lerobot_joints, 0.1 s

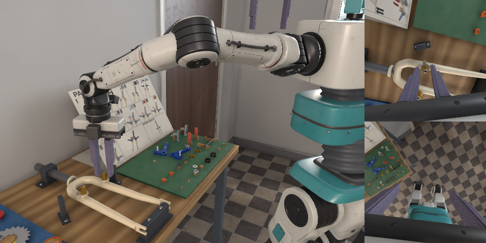R joints 150 -8 -115 61 -24 98 -120, 366 73 469, 0 0 -100, 0 -100 0, 128. L joints 60 111 -90 76 108 -66 -67, 170 727 82, 0 0 -100, -47 -88 0, 27. Torso joints 386. Base. Camera -550 754 513, 87 -32 -37, -34 -94 1
{"right_j1.pos": 149.8, "right_j2.pos": -8.4, "right_j3.pos": -114.6, "right_j4.pos": 60.8, "right_j5.pos": -24.1, "right_j6.pos": 97.8, "right_j7.pos": -120.2, "right_grip.pos": 100, "left_j1.pos": 60.0, "left_j2.pos": 111.4, "left_j3.pos": -90.2, "left_j4.pos": 76.3, "left_j5.pos": 108.4, "left_j6.pos": -65.6, "left_j7.pos": -67.2, "left_grip.pos": 21, "t1.pos": 386.2, "forward.pos": 0.0, "left.pos": 0.0, "turn_left.pos": 0.0}

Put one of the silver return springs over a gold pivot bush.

{"right_j1.pos": 149.8, "right_j2.pos": -8.3, "right_j3.pos": -114.6, "right_j4.pos": 60.7, "right_j5.pos": -24.1, "right_j6.pos": 97.8, "right_j7.pos": -120.2, "right_grip.pos": 100, "left_j1.pos": 59.4, "left_j2.pos": 112.9, "left_j3.pos": -86.8, "left_j4.pos": 79.4, "left_j5.pos": 107.0, "left_j6.pos": -67.8, "left_j7.pos": -65.0, "left_grip.pos": 21, "t1.pos": 386.2, "forward.pos": 0.0, "left.pos": 0.0, "turn_left.pos": 0.0}
